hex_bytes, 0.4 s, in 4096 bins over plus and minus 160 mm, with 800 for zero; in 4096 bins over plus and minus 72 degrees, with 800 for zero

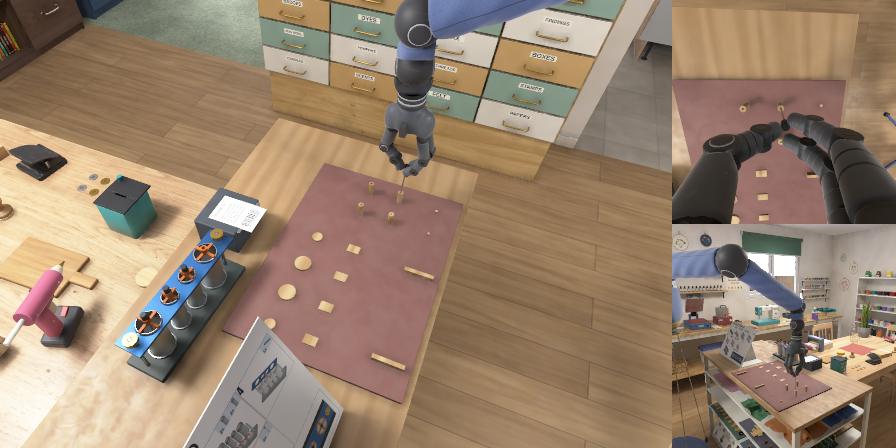R 182 759 809, 7 100 1, 90 -6 -43, 2, tips 0 -13 177, 15 13 178, -15 9 177. Base. Camera 909, 2 77 63, 100 -2 0

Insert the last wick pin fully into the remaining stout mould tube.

8038027C0800800800FF88007EE7FE8008008008008117FC800800800
